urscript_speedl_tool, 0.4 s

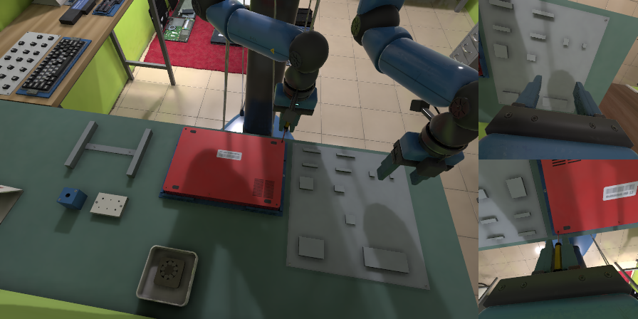R 137 531 428, -1 100 0, -99 -1 13, 18. L 368 497 262, 0 100 0, 99 -1 -16, 63. Base. Camera 633, 1 86 52, 100 -2 0

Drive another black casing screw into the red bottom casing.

speedl(in_tool([0.000, 0.000, 0.008, 0.02, 0.00, -1.29]), a=5) # right
rq_move(254) # right
speedl(in_tool([0.000, 0.000, 0.000, 0.00, 0.00, 0.00]), a=5) # left
rq_move(84) # left
set_base([0.000, 0.000, 0.000])
